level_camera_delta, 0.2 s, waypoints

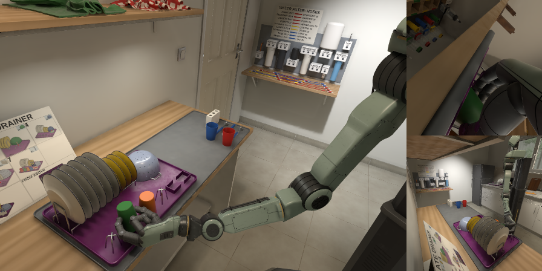R -179 657 547, -83 -5 55, -55 0 -84, 50, tips 20 21 148, 31 91 150, 8 89 150, -14 51 68. Base. Camera 726, 5 52 85, 100 -9 0

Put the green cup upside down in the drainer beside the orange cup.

R500502500500500500485t501512498i499493499m500494498r500500500 B500500500
